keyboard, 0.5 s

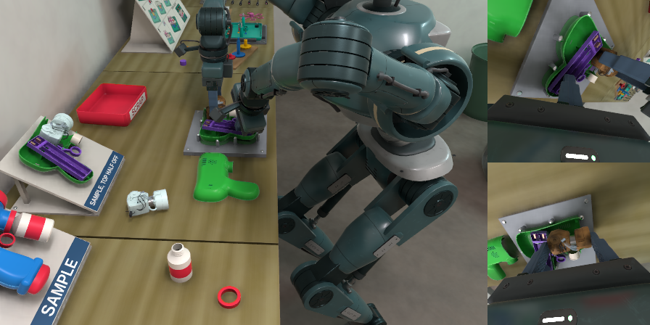R -74 511 937, 0 100 0, 5 0 100, 77. L -10 530 856, -20 81 55, -26 -58 77, 0. Base. Camera 579, 0 60 80, 100 0 0

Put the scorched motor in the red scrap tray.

R> a29 r36 w7 x10 L> a1 r34 s6
